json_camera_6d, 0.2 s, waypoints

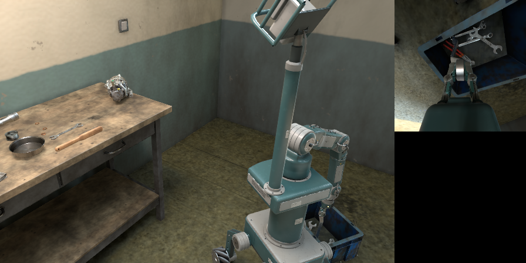R 753 498 2019, -15 86 49, 1 -49 87, 13. Base. Camera 1748, 1 -87 -49
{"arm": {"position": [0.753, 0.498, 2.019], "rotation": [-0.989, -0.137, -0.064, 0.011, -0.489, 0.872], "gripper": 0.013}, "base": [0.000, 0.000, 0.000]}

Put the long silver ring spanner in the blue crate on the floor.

{"arm": {"position": [0.753, 0.500, 2.021], "rotation": [-0.988, -0.137, -0.063, 0.011, -0.485, 0.875], "gripper": 0.000}, "base": [0.000, 0.000, 0.000]}
